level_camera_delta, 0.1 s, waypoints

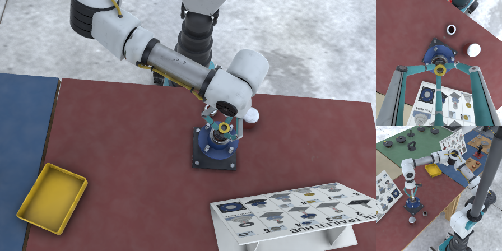R 183 947 423, 0 100 0, 100 0 -4, 26, tips 0 -18 197, 18 11 199, -18 9 199. Base. Camera 1116, 8 91 41, 100 -9 0

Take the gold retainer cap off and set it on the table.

R495487499500499500502t500529488i460476479m541479479 B500500500
